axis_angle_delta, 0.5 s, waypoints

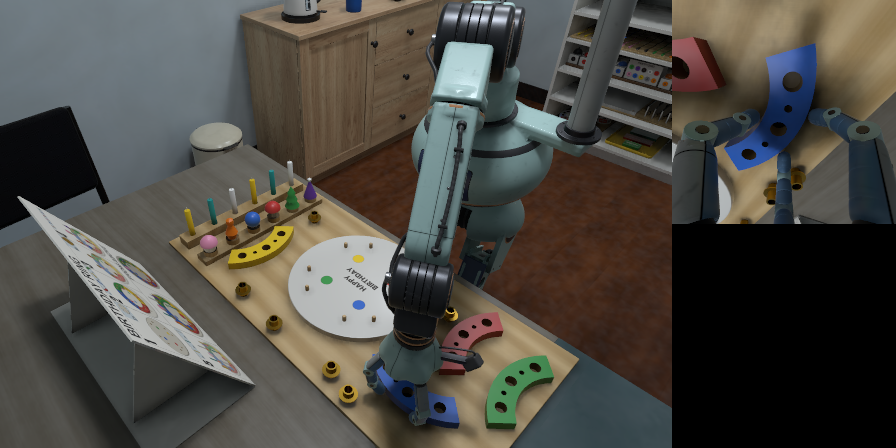R 549 278 34, 0 0 -100, 100 3 0, 64, tips 0 -40 147, 35 20 146, -35 20 146. Base. Camera 934 518 744, -54 -56 -63, -72 69 0

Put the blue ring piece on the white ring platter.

position: 0.0 0.0 -0.7; rotation: 0.30 -0.87 -0.39 0.1; gripper: 3.7; thumb: 0.0 1.0 -0.2; index: -1.2 -0.7 -0.3; middle: 1.2 -0.7 -0.3
